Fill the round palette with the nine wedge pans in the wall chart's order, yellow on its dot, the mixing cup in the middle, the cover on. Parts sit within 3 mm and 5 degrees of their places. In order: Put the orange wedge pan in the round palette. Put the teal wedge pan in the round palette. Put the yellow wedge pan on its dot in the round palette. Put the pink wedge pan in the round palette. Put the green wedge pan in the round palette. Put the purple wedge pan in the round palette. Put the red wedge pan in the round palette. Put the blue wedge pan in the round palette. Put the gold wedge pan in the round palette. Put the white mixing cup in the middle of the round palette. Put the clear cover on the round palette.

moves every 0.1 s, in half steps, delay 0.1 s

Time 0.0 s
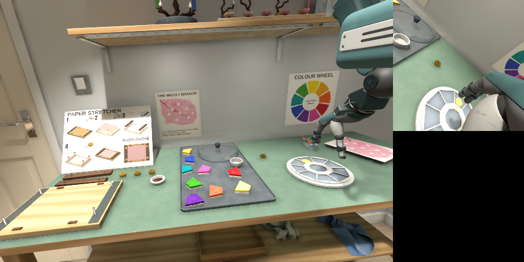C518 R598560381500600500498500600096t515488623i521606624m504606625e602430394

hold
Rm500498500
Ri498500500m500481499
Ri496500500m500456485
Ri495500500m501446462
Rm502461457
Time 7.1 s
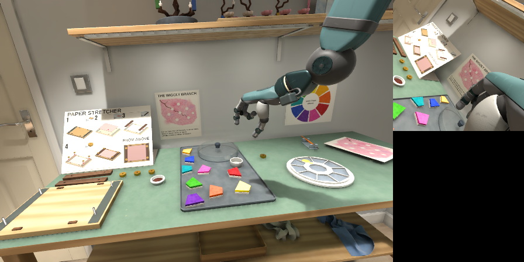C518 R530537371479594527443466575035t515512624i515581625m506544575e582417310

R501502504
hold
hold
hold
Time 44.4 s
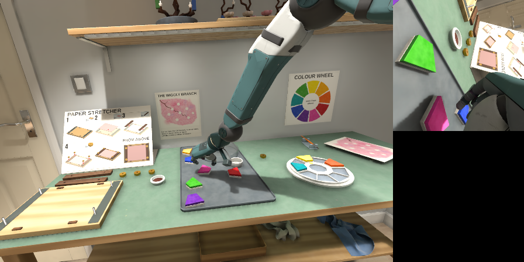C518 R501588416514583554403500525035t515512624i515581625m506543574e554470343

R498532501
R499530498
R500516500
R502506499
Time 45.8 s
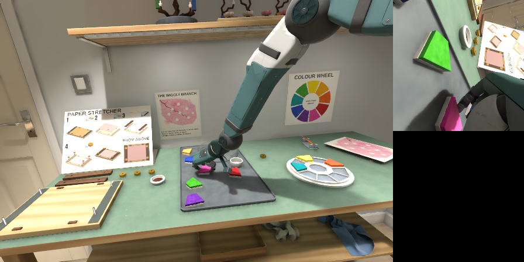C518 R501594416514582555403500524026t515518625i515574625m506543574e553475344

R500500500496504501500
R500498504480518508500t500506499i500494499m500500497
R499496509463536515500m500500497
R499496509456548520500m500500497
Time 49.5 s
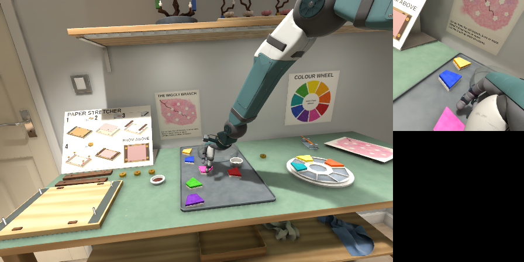C518 R501589417482598494464499593037t515511625i515582625m506543574e558472347

R492500497526428453500
R493504494533428459500
R494506490539428463500
R496506489548430468500
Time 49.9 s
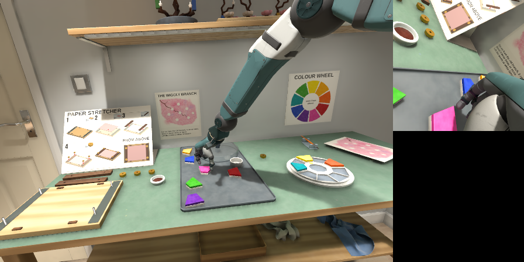C518 R501590416513598518420500560037t515511625i515582625m506543574e555473345

R498510490552436473500
R501520491540456482500
R500526494526476490500
R501518497513488495500
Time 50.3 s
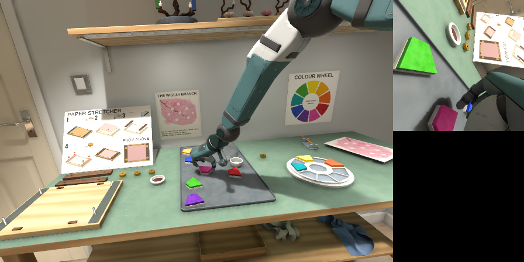C518 R501592416515586549405500530037t515511625i515582625m506543574e553474344

hold
hold
R500500500
Rt500504500i500495500
hold
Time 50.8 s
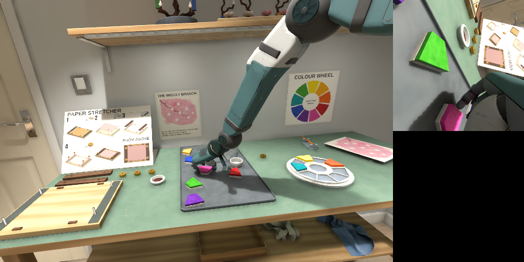C518 R501594416515584552404500527036t515511625i515582625m506543574e553475344

Rt500504500i500495500
Rt500504500i500495500
Rt500504500i500494500
Rt501500500i500499500
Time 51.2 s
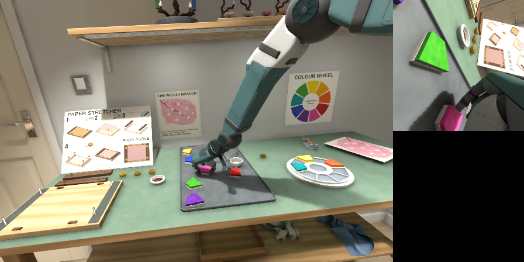C518 R501594416515584552404500527029t515516625i515575625m506543574e553475344

Rt501504499i501495499m500500499
Rt500505499m500500497
R501500502496502501500t500506499i501494499
R500498504483516507500m500500497
R499496507468532513500m500500497
R501496508460544518500m500500497
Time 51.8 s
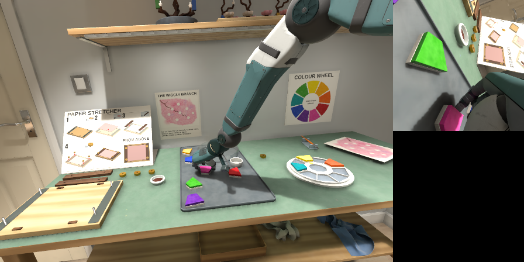C518 R501594416516589543406499535028t515516624i515575625m506543570e554475345

R501498508459550521500m500500497
R501498508464552523500
R503498507468554528500
R506500504471556531500
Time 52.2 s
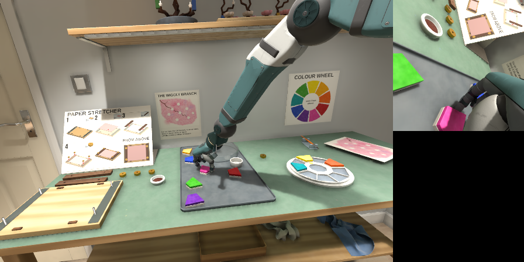C518 R501593417510599511426500568027t515517624i515575625m506543567e556476346

R508500503474556532500
R508500503479556534500
R508502503483556537500
R509502501487554542500
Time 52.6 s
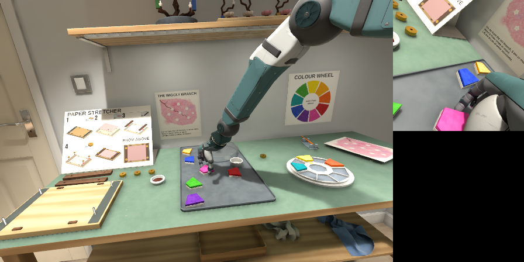C518 R501593417484599494461500592027t515517624i515574625m506543567e557476347

R510504498490552545500
R510504498494548550500
R507506497497544551500
R507506495501538551500
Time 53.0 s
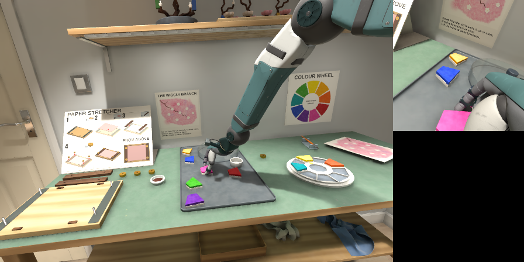C518 R502593417449586500499499600027t515517624i515574625m506543567e558477348

R507506495503530546500
R504504499503516529500
Rt501505500m500501499
hold
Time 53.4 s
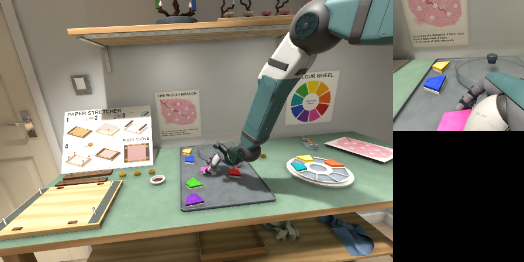C518 R502594416429569512517500599026t515517624i515573625m506543567e558481349

hold
Rt501504500i500497500
Rt500501500i500499500
Rt500499500i500501500
Rt499497500i500503500
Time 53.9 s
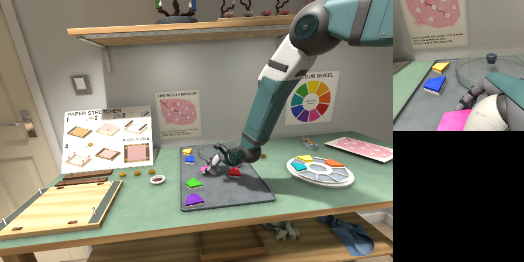C518 R502594416429569512517500599028t516516624i515575625m506544566e558481349

Rt500495500i500505500
hold
R502500499t500498500i500503500m500499504
Ri500502500m500499505
R500498500499500498500m500500506
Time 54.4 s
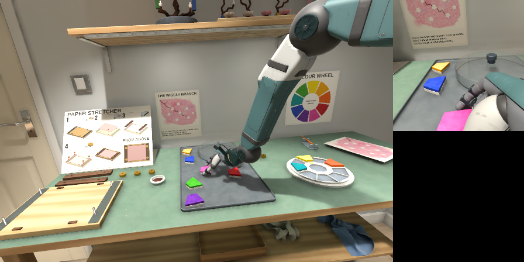C518 R502594416429569512517500599034t515513624i515580625m506543569e558481349

R498486501498496490500i500501500m500500504
R496474501498488479500m500500503
R493474503499474460500
R491482504500458442500
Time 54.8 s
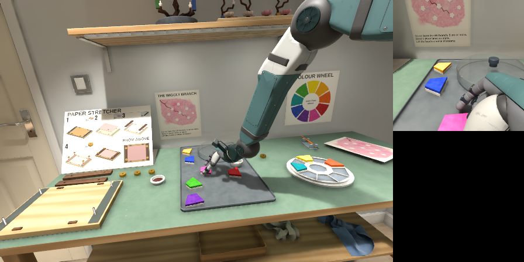C518 R502591416437578507510500599034t515512624i515581625m506543574e559474348

R491486504505446436500
R490490502509440441500
R491492499515436447500
R494496496519434451500
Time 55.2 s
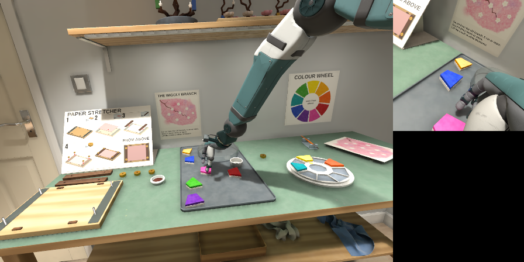C518 R501589417478597494468499595034t515513624i515581625m506543574e558472346

R495498493526432457500
R494502491532432461500
R494504491536434466500
R498506490541434468500
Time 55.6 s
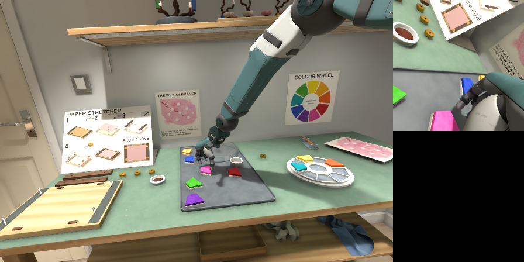C518 R501589416512598517421499562034t515513624i515581625m506543574e556472345

R500510489549438472500
R500514489551444477500
R501522491539462484500
R502526495525480492500
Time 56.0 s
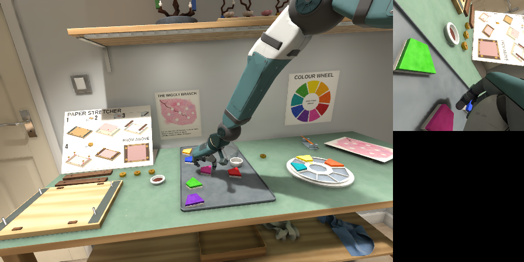C518 R501591415515585551404500528034t515513624i515581625m506543574e554473344

R502518499512492497500
hold
R500500500500500500500
hold
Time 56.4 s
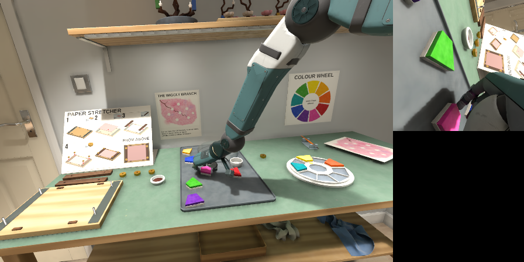C518 R502594415513580559402500522034t515513624i515581625m506543574e553475344

Rt500505500i500495500
hold
Rt500505500i500495500
Rt500504500i500495500
Rt500504500i500495500
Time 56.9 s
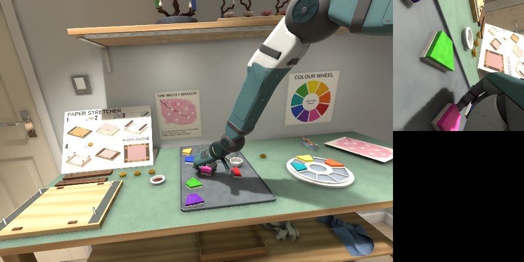C518 R502594415513580558402500522026t515518625i515575625m506543574e553475344

Rt500501500i500499500
Rt500505499i500496499m500500498
Rm500500497
R500498500498502501500t500506499i501494499m500500497
R499498503486510503500m500500497
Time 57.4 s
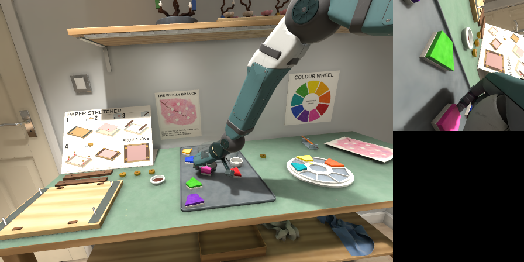C518 R502594415514581556403500524025t515519624i515574625m506544571e553475344

R500496504473522509500m500500497
R499496507466532511500m500500497
R499496507465536514500
R500498506469534514500
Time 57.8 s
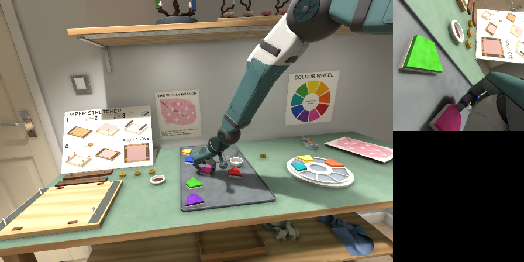C518 R501593416516594531411500546025t515519624i516574625m506544568e554475345

R501498504477530511500
R501498502486518508500m500501499
hold
hold
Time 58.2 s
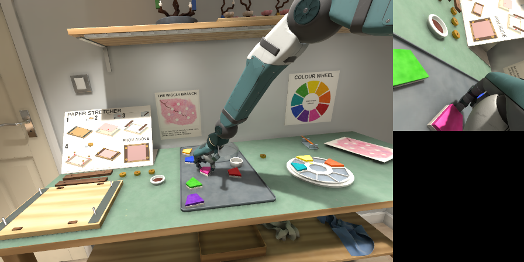C518 R502593416514597521417500556026t515519624i516574625m506544567e555475345

R500478500
R506454500
R532440494500502500500
R561438486502506499500
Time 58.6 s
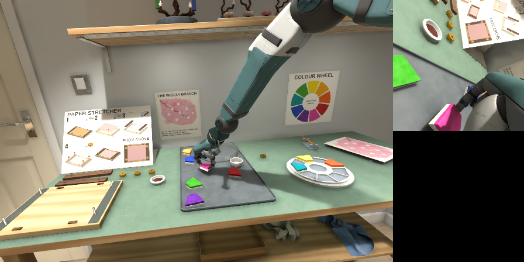C518 R504585415515597522417500557026t515519624i516574625m506545567e557467344

R588454482502508499500
R606478479501510497500
R614494478501512497500
R617500479501514497500
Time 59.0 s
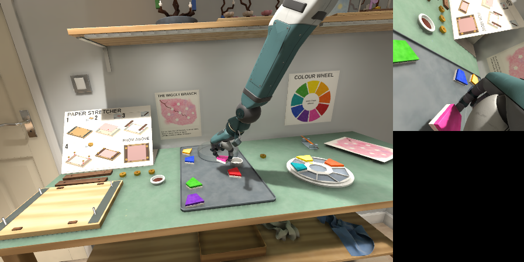C518 R526579410517596522422499562026t515519624i516574625m506545567e566453343

R617502479501514497500
R614502478501514497500
R615500480501516497500
R615500480500516496500
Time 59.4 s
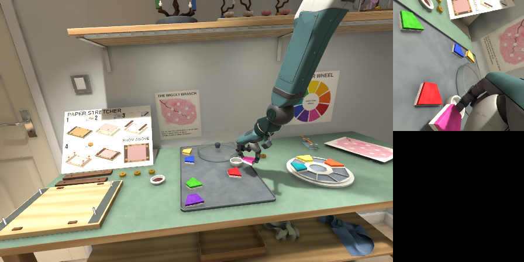C518 R553579404521596521431499572026t515519624i516574625m506545567e576447344

R617500479500516496500
R615500480501518497500
R615502480501520497500
R615500480501520497500
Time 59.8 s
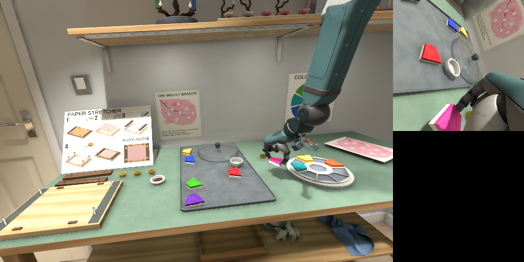C518 R574579400524595519440500580026t515519624i516574625m506545567e588443346

R615500480501520497500
R615500480500522496500
R613502481501522497500
R611502482501524497500
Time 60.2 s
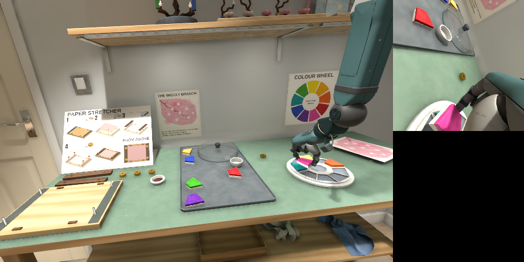C518 R601579394529594515456500590026t515519624i516574625m506545567e601441347

R608510480501524497500
R598520482501522497500t502505500i500495500
R568530488499514498500
R538534493499508498500
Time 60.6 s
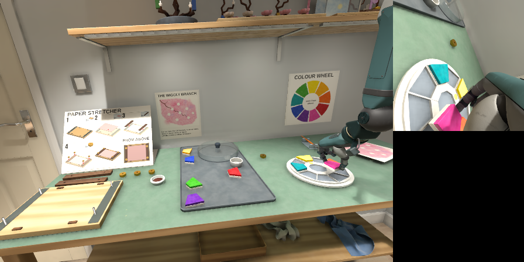C518 R617583391532594511468500595026t516519625i515574626m506545567e612445349

R518522497
hold
R504500500t499505499
hold
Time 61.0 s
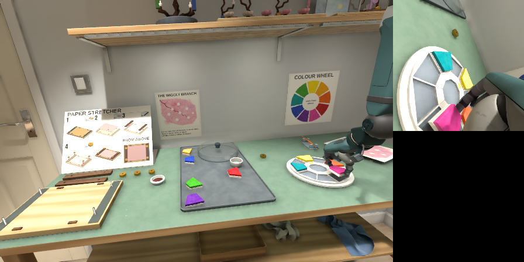C518 R619586390533594511469500595026t517519625i515574626m506545567e614447351

hold
R500500500
R500506500501496497500
R500516500503490490500
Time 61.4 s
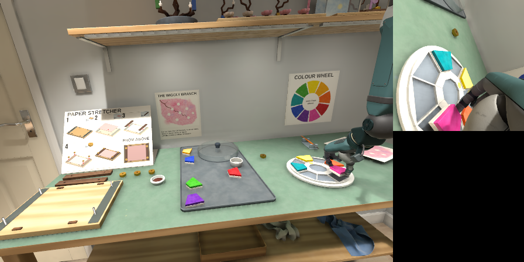C518 R620587390533594511468500595026t516519624i515574626m506545567e614448351

R498522501503490490500
R498522501502494495500
R500516500
hold
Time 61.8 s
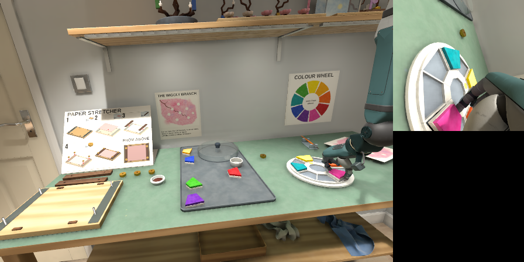C518 R620591390537592515463500593026t516519624i515574626m506545567e614453354

R500502500
hold
hold
Rt499503500i500497500
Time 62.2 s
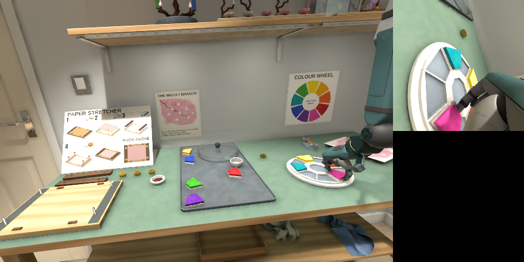C518 R619591390537592515463500593026t516519624i515574626m506545567e614453354

Rt500501500i501500500
Rt500498500i500502500
Rt500496500i500505500
Rt500492500i500509500m500500502
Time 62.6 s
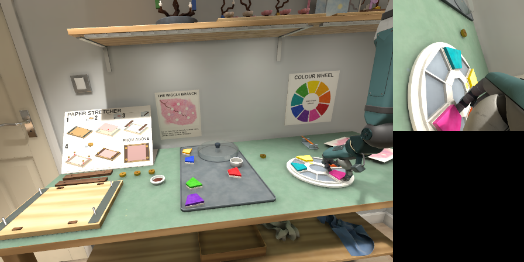C518 R619591390537592515463500593029t516516625i515575626m506545567e614453354

Rt499494500i500510500m500499505
Rt500497500i501508500m500499505
Rm500500504
R500488500i500500499m500500503
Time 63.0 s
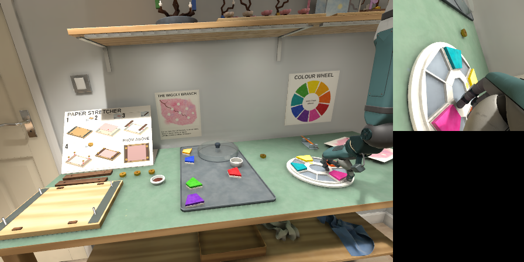C518 R619591390537592515463500593039t516511625i516586626m506544572e614453354

R500466500t500501500i500497500
R480448499500500504500
R448436499499496507500
R416444501502490510500
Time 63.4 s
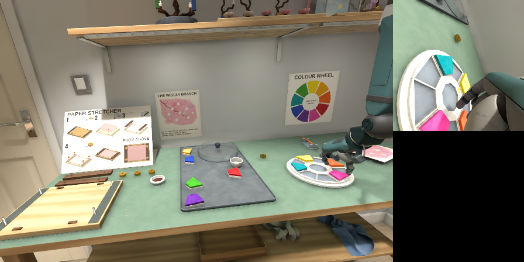C518 R612579391533593516461498592037t516511625i515583626m506544574e610443348

R392468500503488514500
R379488499507488517500
R374498498510490520500
R374500498511490523500
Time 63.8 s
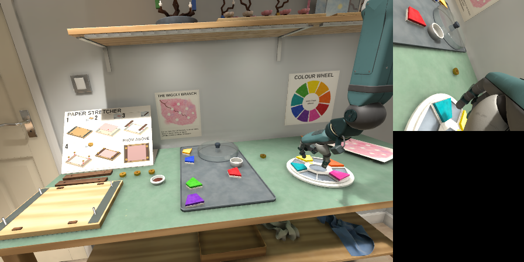C518 R590576391521595522455490589036t516512625i515583626m506544574e596440346

R374502497512490525500
R372502497512490525500
R373502499510490526500
R373500499505488524500
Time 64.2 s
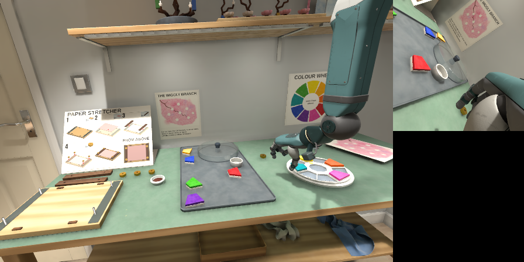C518 R562576392502595531452474584036t516512625i515583626m506544574e581445346

R371500500499486520500
R369500501491488514500
R369502501482488509500
R370500502476490505500
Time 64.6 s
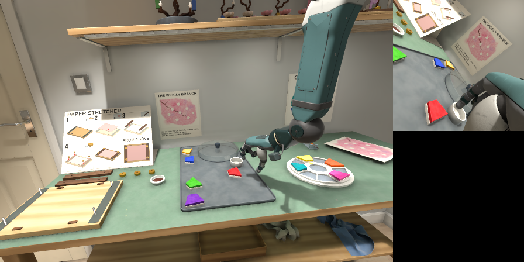C518 R531577392489597522446476581036t516512625i515583626m506544574e569447341

R372498504472492500500
R372498504471494498500
R370498502473496498500
R376508502475498497500
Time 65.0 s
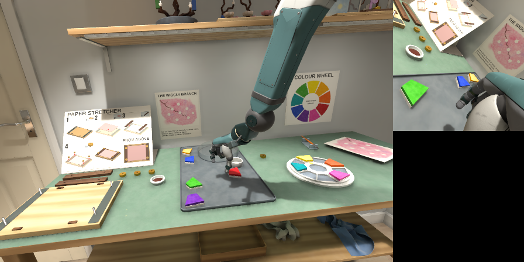C518 R503577393490600501443494582036t516512625i515583626m506544574e559450336

R389526501480500499500
R418540500488500503500
R455544501494502502500
R482534499
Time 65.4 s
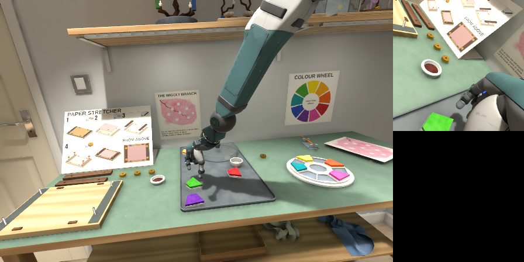C518 R489584393490599492444501583036t516512625i515583626m506544574e550462336

R497518499
hold
R500500500
hold
R500506500
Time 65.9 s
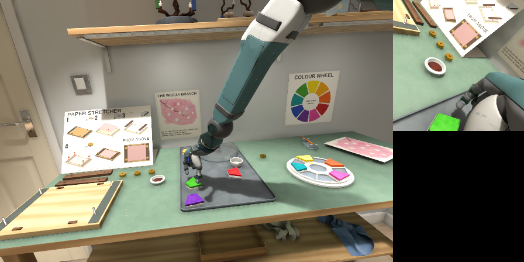C518 R488586393490599493444500583036t516512625i515583626m506544574e550464337

R502520499502498499500
R502530499
R500532500
R500524500
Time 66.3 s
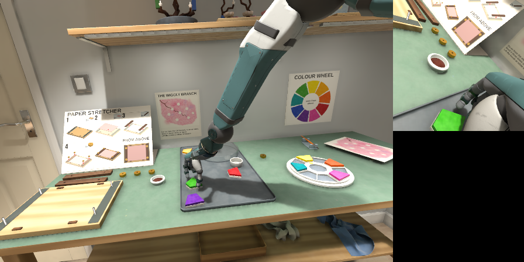C518 R488593393490599493443500582036t516512625i515583626m506544574e549469338

hold
hold
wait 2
Rt500504500i500495500
hold
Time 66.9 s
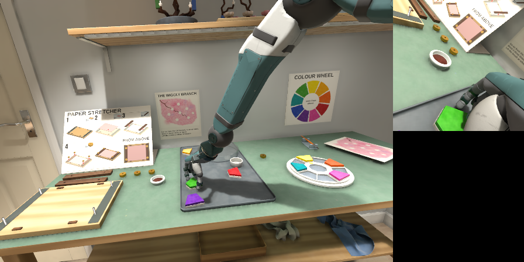C518 R488593393490599493443500582036t516512625i515582626m506544574e549470338

Ri500495500
Rt500503500i500495500
Rt500504500i500495500
Ri500498500
Rt500502499i500497499
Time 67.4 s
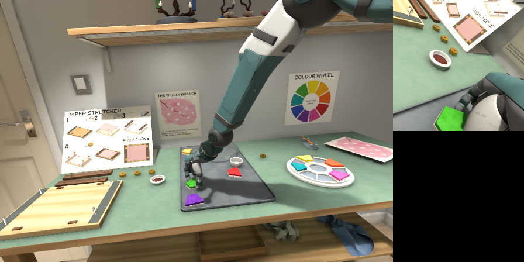C518 R488593393490599493443500582028t515516625i515576626m506544574e549470338

Rt500504499i500494499m500500497
R500500500501496497500
R499500498510478487500t500506500m500500497
R498500494520458479500m500500497
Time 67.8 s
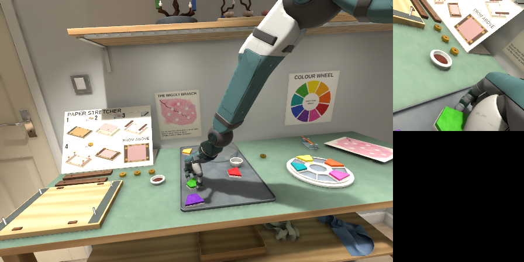C518 R488593393494600496437500578028t515516624i515574625m506544571e548470338

R499500492528448474500m500500497
R500500489533442474500m500500497
R499502487538442476500
R501502487541444479500
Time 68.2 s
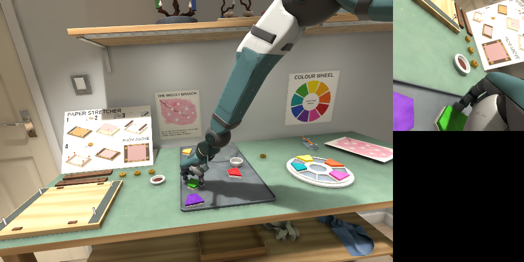C518 R489593392510597522411499545027t516517625i515574625m506544567e547469336

R504504488541450484500t500506499i501493499m500500499
R504504490539458489500
R503502492524476495500
hold
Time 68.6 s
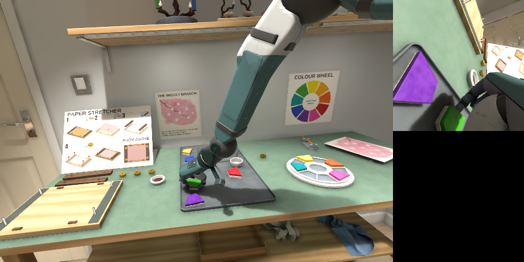C518 R489593391508587549401500516026t516517624i515574625m507544566e545469334

hold
R501500502500500500500
hold
Rt499504500i500496500
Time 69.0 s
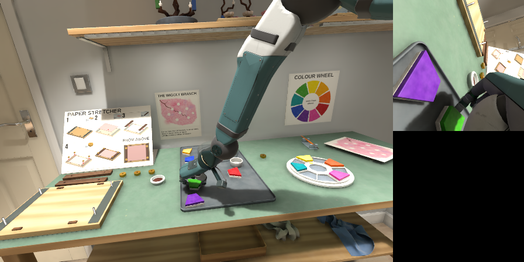C518 R489593391508587549401500516026t515517624i515574625m507544566e545469334

Rt500501500i500499500
Rt500499500i500501500
Rt500497500i500503500
Rt500495500i500505500
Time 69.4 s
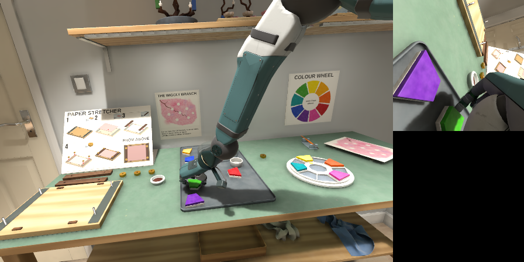C518 R489593391508587549401500516029t515516625i515575625m507544566e545469335

Rt500495500i500506500m500500504
Rt500497500i500505500m500500505
Rm500500506
R500498500
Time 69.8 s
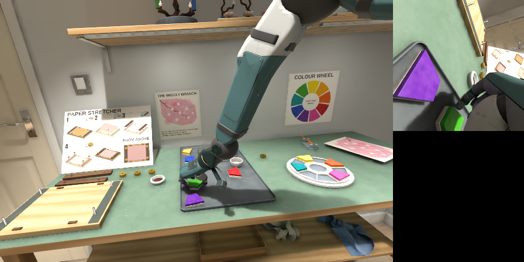C518 R489593391508587549401500516036t515511625i515581626m506543571e545469335

R500486500492506501500
R501476502484516504500m500500501
R500478506470534510500
R500486511455552516500
